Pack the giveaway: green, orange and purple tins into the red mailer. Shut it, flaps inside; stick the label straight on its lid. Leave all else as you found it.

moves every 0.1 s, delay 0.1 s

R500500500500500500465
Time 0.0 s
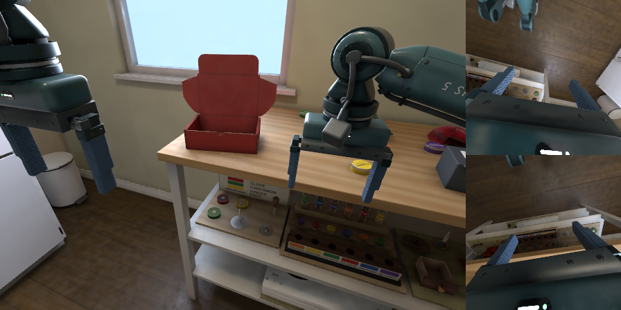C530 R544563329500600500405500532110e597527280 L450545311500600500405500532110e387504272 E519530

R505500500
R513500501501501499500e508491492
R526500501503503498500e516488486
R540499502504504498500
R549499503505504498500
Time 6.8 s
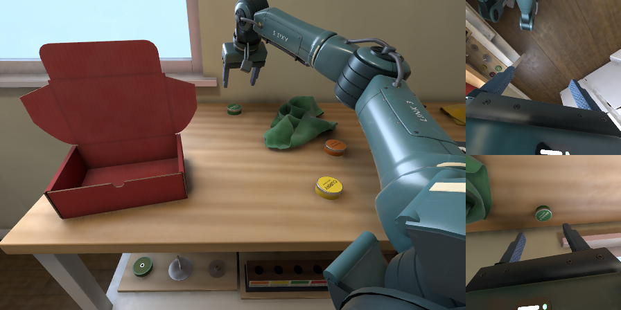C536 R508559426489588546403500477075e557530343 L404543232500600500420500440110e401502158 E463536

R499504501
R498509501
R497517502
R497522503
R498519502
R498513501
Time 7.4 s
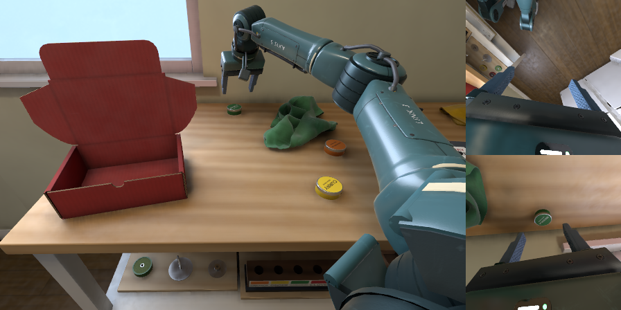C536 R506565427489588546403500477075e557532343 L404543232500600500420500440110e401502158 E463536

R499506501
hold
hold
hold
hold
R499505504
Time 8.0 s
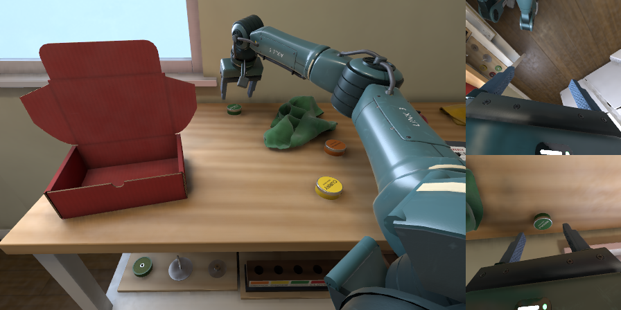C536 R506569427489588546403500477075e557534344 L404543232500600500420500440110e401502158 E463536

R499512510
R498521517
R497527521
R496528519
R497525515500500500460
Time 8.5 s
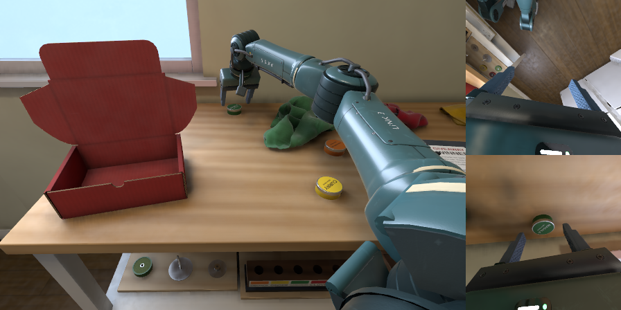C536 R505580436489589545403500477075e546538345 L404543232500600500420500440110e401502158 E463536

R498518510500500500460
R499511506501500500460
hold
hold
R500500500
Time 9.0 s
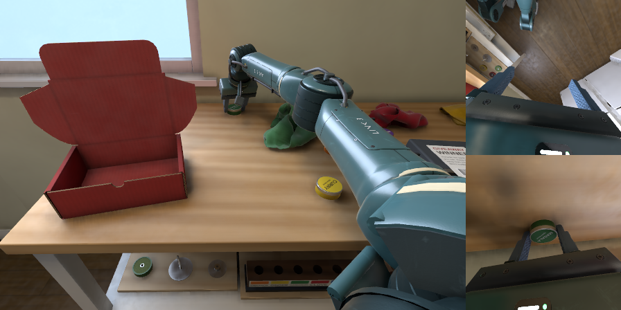C536 R504585439489588546403500477050e541541345 L404543232500600500420500440110e401502158 E463536

hold
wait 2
R500491500
R500481499
R502470489
R505465478
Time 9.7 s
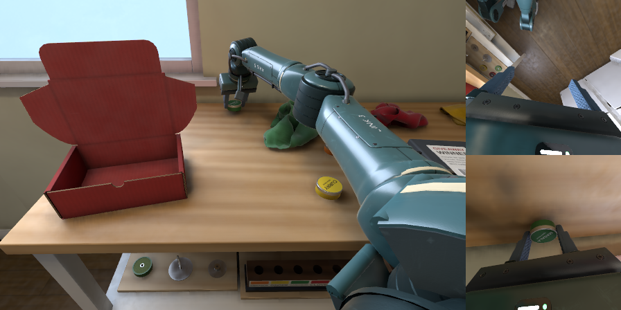C536 R504580438489588546403500477050e541539345 L404543232500600500420500440110e401502158 E463536

R509472468
R510485461
R512492455
R513491449
R513491445
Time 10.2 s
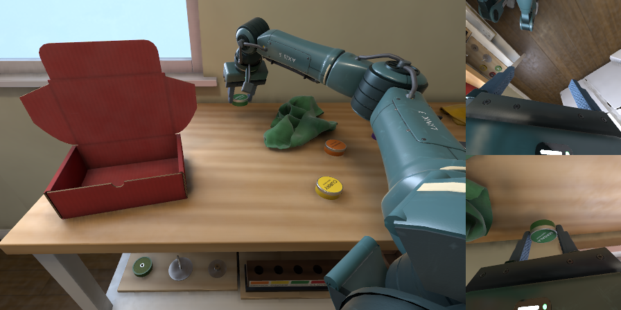C536 R509569418489588547403500477050e565535342 L404543232500600500420500440110e401502158 E463536

R513490445
R514491445
R514491444
R512491445
R508491445
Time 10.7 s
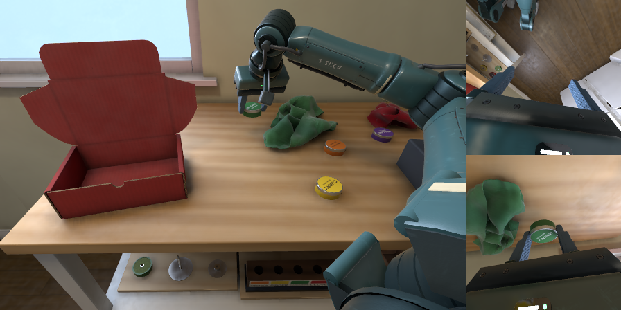C536 R516564389489588547403500477050e586536333 L404543232500600500420500440110e401502159 E463536

R496492448
R478495455e489492506
R461497465e473486516
R451499475
R447500483
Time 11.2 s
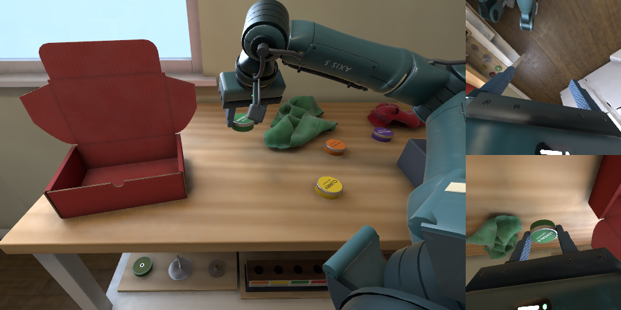C536 R503560364489588546403500477050e581532335 L404543232500600500420500440110e401502159 E463536

R445501485499499500500
R446501485
R445501485
R446501486
R445501486e445490502
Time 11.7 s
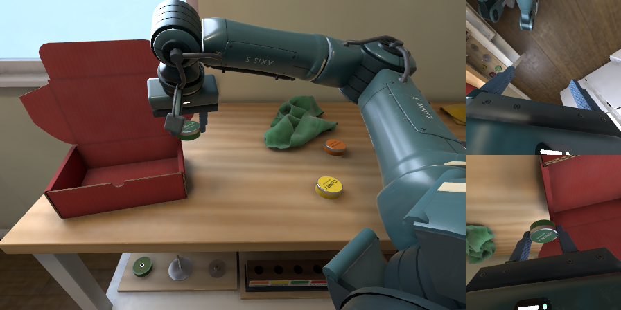C536 R473561356489588545403500477050e551527343 L404543232500600500420500440110e401502158 E463536

R447501486e448491498
R448500486
R454501488
R467501491
R481500495
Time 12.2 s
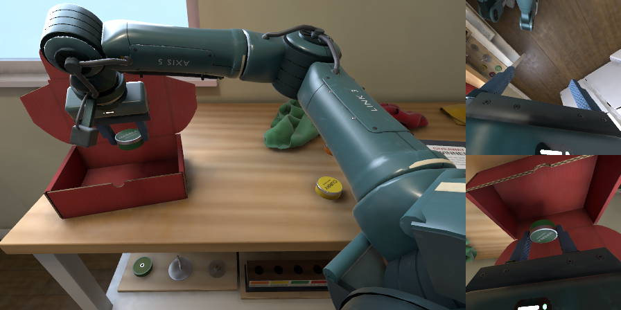C536 R449562350489588545403500477050e529524341 L404543232500600500420500440110e401502158 E463536

R493499498
hold
hold
hold
R499505503
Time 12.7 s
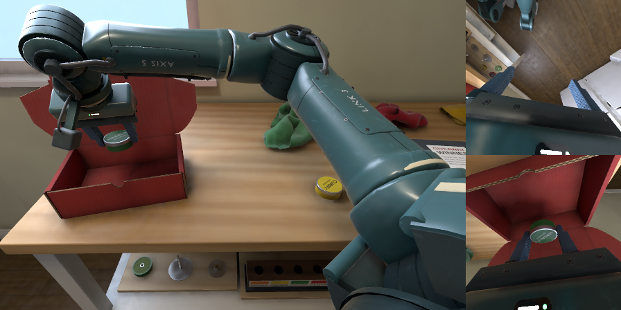C536 R446561349489588545403500476050e524524340 L404543232500600500420500440110e401502158 E463536

R499512507
R499523510500501500500
R498532511
R498535509
R499533506
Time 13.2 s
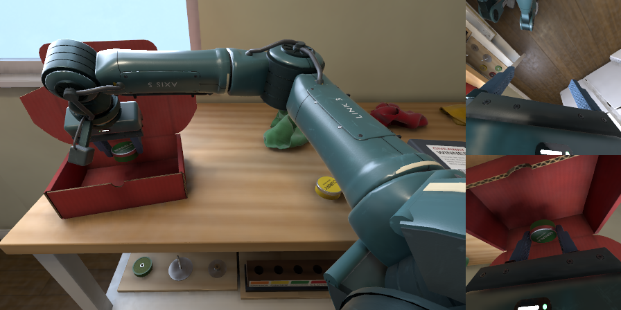C536 R445573353489588546403500477050e525528341 L404543232500600500420500440110e401502158 E463536

R499527503
R499521503
R499512502
R500507501500500500511
hold
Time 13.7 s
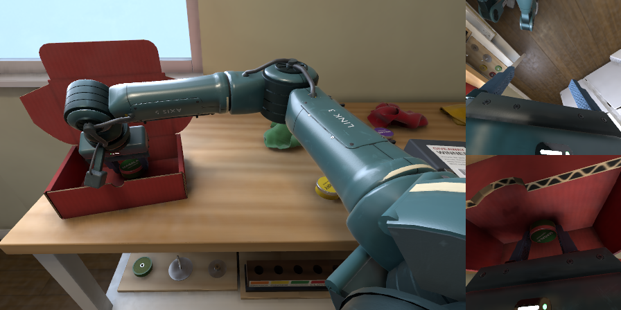C536 R445584355489588546403500477050e524535342 L404543232500600500420500440110e401502158 E463536

hold
hold
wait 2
R500492499
R500482497
R501467495
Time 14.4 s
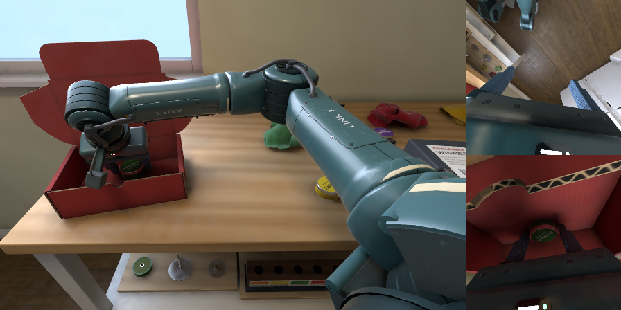C536 R445583355489588546403500477061e525534342 L404543232500600500420500440110e401502158 E463536

R503456494
R511454495500501500500
R522459498500503499514
R537474505500506499500
R549487510500508500500
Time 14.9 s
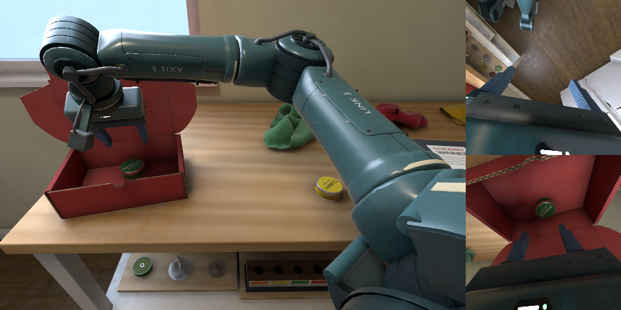C536 R450562353490588546402500479063e528524341 L404543232500600500420500440110e401502159 E463536

R555495513500509500500
R554496512500509500500
R554496512500509500500
R554495512500508499500
R555496512500508499500
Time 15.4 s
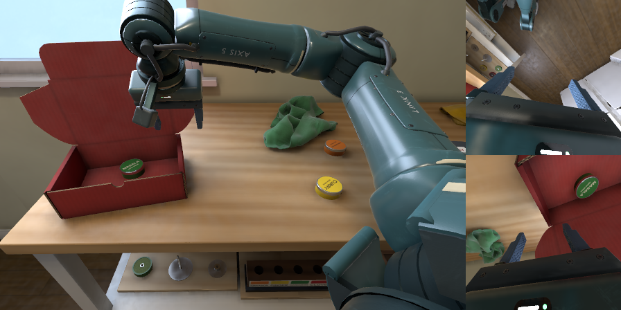C536 R481557359498588547400500496075e557525342 L404543232500600500420500440110e401502158 E463536

R554496512499509500500
R554497512499509500500
R555497512500509499500
R554499511500508499500
R554500511500508500500
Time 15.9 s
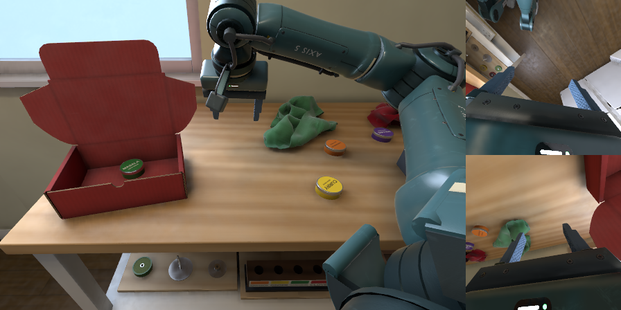C536 R508556365505588547401500510075e576529337 L404543232500600500420500440110e401502158 E463536

R553502512500509500500
R553503512500509499500
R553504511500508499500
R555506511500509500500
R555507512500509500500
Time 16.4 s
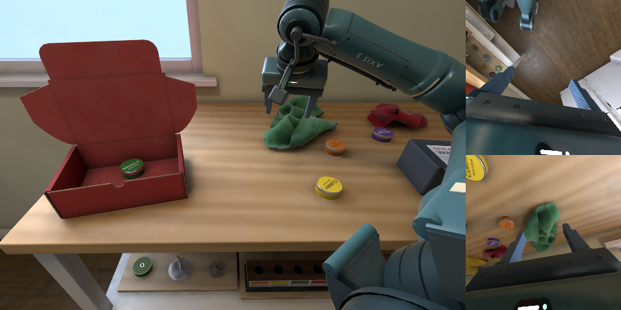C536 R537557371512588545403500526075e596537325 L404543232500600500420500440110e401502158 E463536

R553508512500508499500
R552509511501508499500
R553510511501509500500e518514475 Le500500499
R553510511500509500500
R553510511500508500500
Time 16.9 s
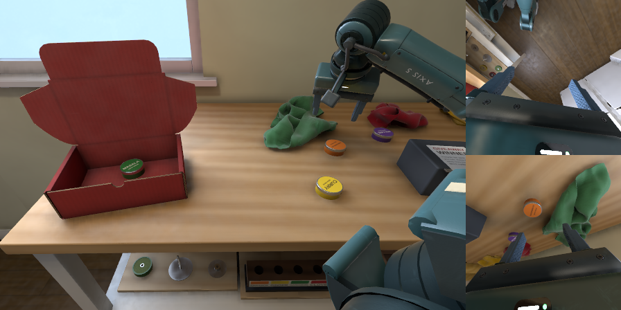C536 R569562378519588542409500543075e611546309 L404543232500600500420500440110e401502158 E463536

R553511511500508499500
R553510511500509499500
R552510511500509500500
R549509510501508500500e505508488
R537507507501506499500
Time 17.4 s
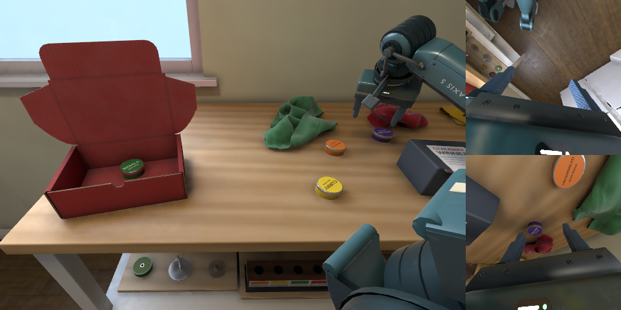C536 R598568383526589538417500556075e615549300 L404543232500600500420500440110e401502158 E463536

R523504505
R511502502500502500500
R503500501500501500500
hold
R499500500
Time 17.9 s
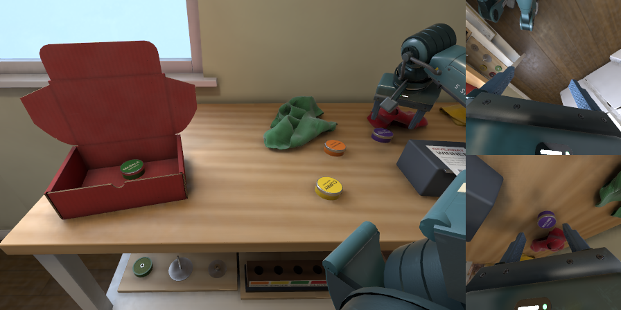C536 R607570385528588537420500560075e615550300 L404543232500600500420500440110e401502158 E463536

hold
hold
hold
R500500499
hold
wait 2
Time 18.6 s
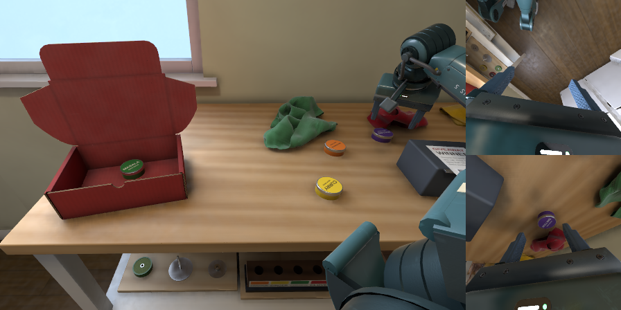C536 R607570385528588537420500560075e615550299 L404543232500600500420500440110e401502158 E463536

R502506504
R503512509
R505520514
R507525516
R508526515
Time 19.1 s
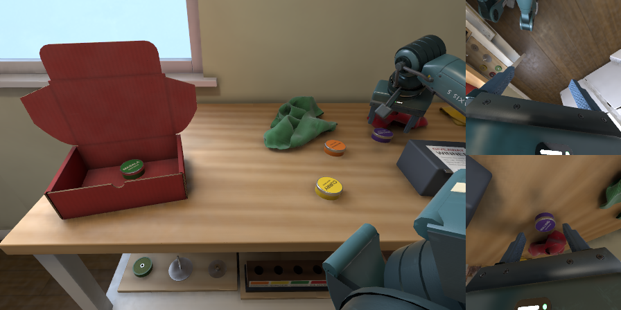C536 R609577389528588537420500560075e615549300 L404543232500600500420500440110e401502158 E463536

R507523512500500500460
R505517507
R503510504
R501504502
hold
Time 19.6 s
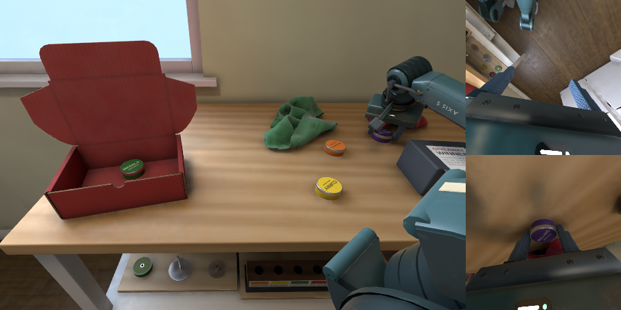C536 R611586394529588537420501560051e614548302 L404543232500600500420500440110e401502158 E463536

R500501500
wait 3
R500492500e499504501
R498482499
R489469496501498500500
R477463492500496500500
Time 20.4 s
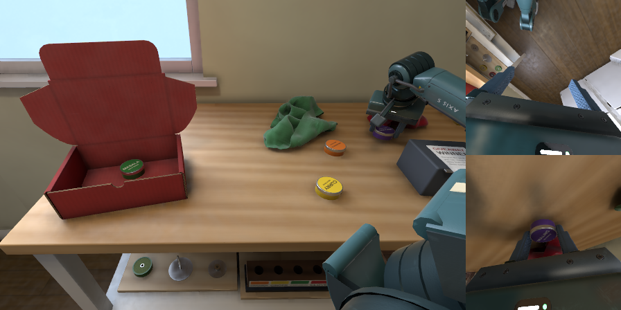C536 R611582394528588537420500560050e614549302 L404543232500600500420500440110e401502158 E463536

R463469487500495500500
R453479484500493500500
R449485482500492500500
R447487481499492500500e494499510
R447487481499492500500
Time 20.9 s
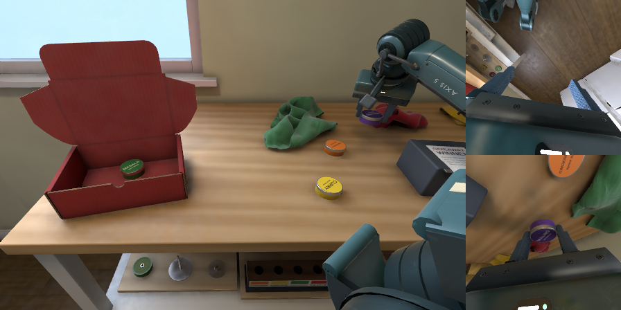C536 R588567386524588541413500550050e612547306 L404543232500600500420500440110e401502158 E463536

R447487481500492501500
R446488481500493501500
R447490482499493500500
R446492482499492500500
R445493481499491500500
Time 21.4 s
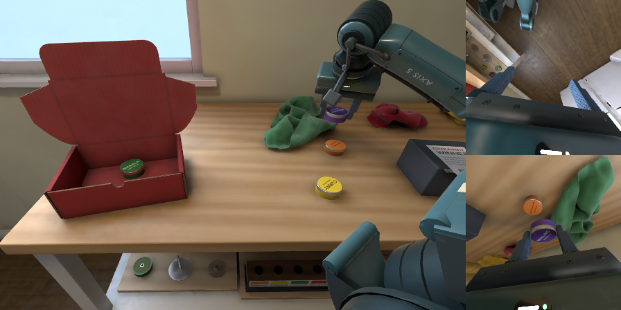C536 R562561377518588544408500539050e608543313 L404543232500600500420500440110e401502159 E463536

R445494482500492501500
R446496483500492501500
R446498483500492500500e472483524
R446499482500492500500
R446500483500492500500
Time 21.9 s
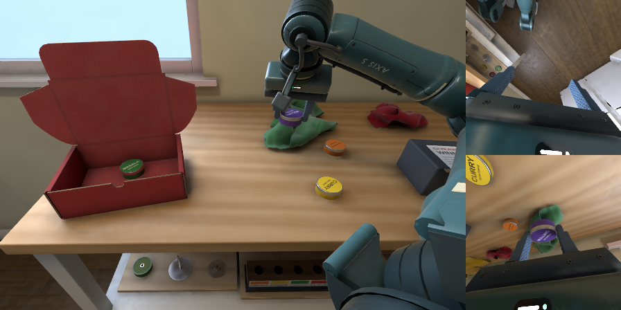C536 R529558366511588546403501522050e591533329 L404543232500600500420500440110e401502158 E463536

R446503483499492501500
R445503483499492501500
R445503483500492500500
R445502484500492500500e453487515
R445503483500492501500e454482509
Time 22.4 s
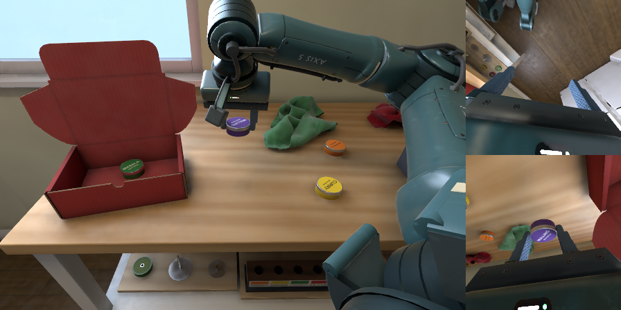C536 R503559358505588547400501509050e572528339 L404543232500600500420500440110e401502158 E463536

R445503483500492501500e454480505
R446502483500492500500e452485503
R446502483500492500500e451491501
R446503483500492501500e451496499
R445503483500492501500e451495495
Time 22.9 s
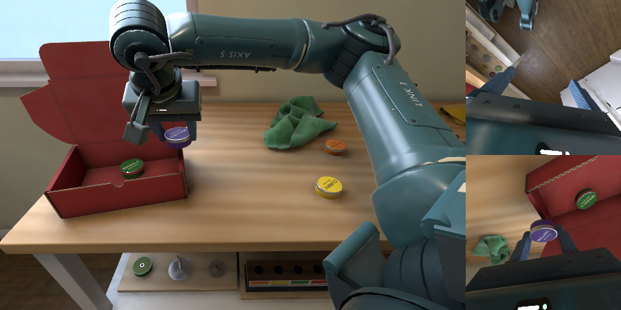C536 R470560348498588547400501493050e540519341 L404543232500600500420500440110e401502158 E463536

R445503483500492501500e451497492
R446503484500492500500
R450502485500493500500
R463502488500495501500
R475501492500496501500
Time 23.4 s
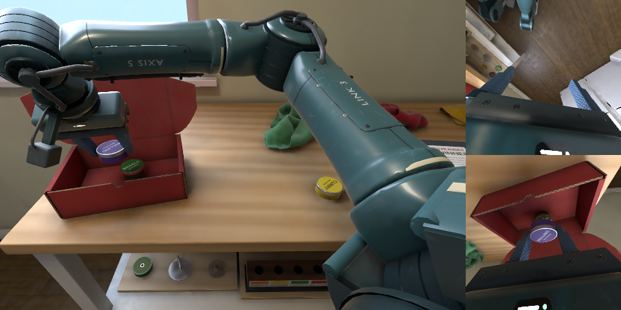C536 R444562340492589546402501481050e520519337 L404543232500600500420500440110e401502158 E463536

R488500497
hold
hold
hold
hold
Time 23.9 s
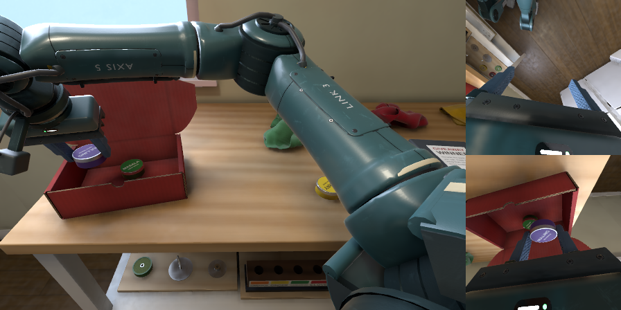C536 R437562338490589545403500477050e514519334 L404543232500600500420500440110e401502158 E463536

hold
R501500501
hold
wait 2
R500505501
R500513503
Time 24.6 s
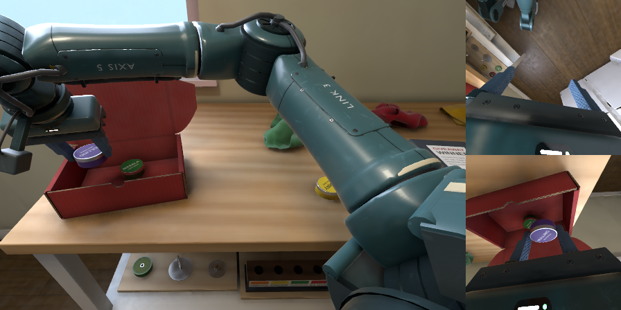C536 R437562338490589545403500478050e514519335 L404543232500600500420500440110e401502158 E463536

R500524505
R499532506
R499535506
R499532505
R499526504
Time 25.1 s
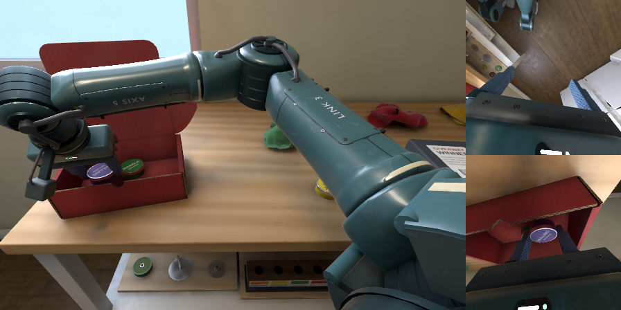C536 R437579341490589545403500478050e514527337 L404543232500600500420500440110e401502158 E463536

R500519503
R500512502
R500507501500500500511
hold
hold
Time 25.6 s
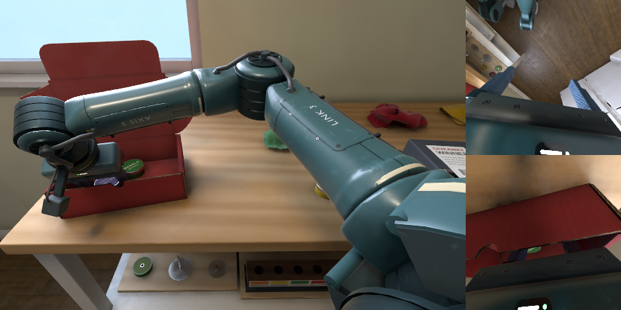C536 R437585342490588546403501478060e514530337 L404543232500600500420500440110e401502158 E463536

hold
hold
hold
R500492498
R500481497
R501466495
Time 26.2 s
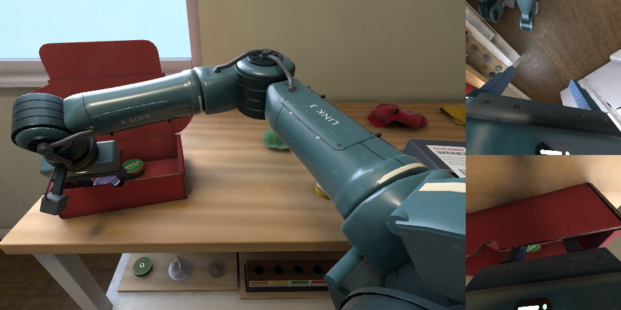C536 R437583342490589545403500478061e514530337 L404543232500600500420500440110e401502158 E463536

R504456494
R512454496
R523462501500500500514
R537478508499500500500
R547494513498500499500
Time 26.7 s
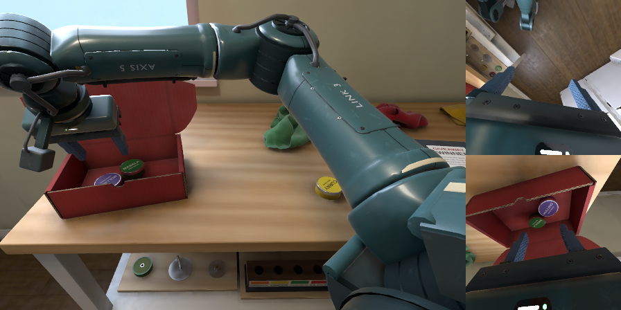C536 R444562340489588545403500477068e519520337 L404543232500600500420500440110e401502159 E463536

R552501517
R551502519498500499500
R550503521
R550504524498501499500
R549505527498501499500
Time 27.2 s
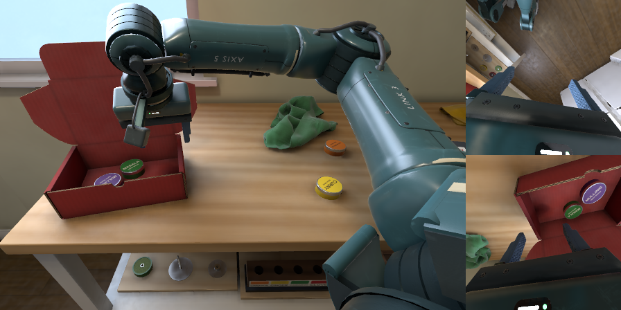C536 R471562350490590542403500477075e547522342 L404543232500600500420500440110e401502158 E463536

R547505529498500499500e551509493
R547505530498500500500
R546505530
R544506529498500499500
R542505527
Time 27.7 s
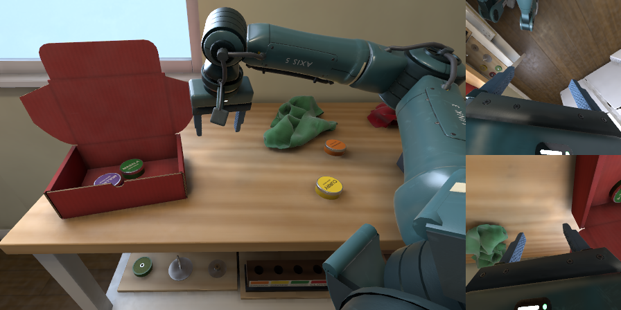C536 R497565366490592539403499477075e573529338 L404543232500600500420500440110e401502158 E463536

R532504520499501499500
R520502513
R509501507
hold
hold
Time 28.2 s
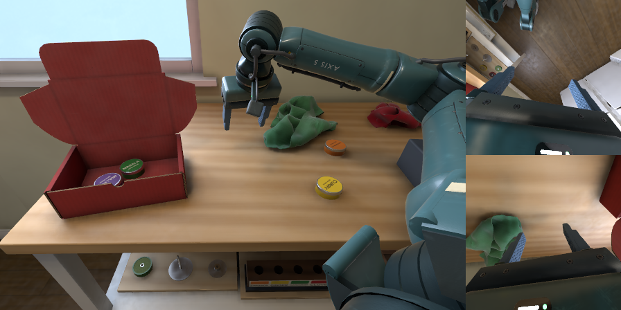C536 R510567374492592538402500478075e584533334 L404543232500600500420500440110e401502158 E463536

hold
hold
hold
R499500499
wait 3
B500502498
B501506491
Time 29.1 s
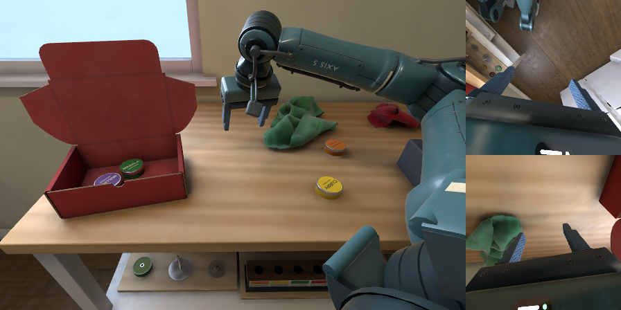C536 R509567374492592538402500478075e584533334 L404543232500600500420500440110e401502159 E463536

B502512482
B504518472
B506523465
B507528458
B507531453
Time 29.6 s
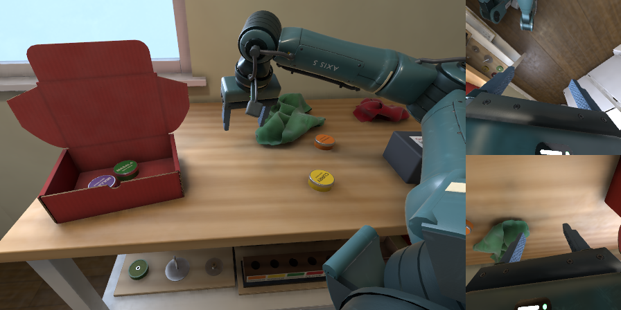C536 R509567374492592538402500478075e584533332 L404543232500600500420500440110e398502160 E463536

B508533449
B509534448
B509535448
B509534450
B508530454
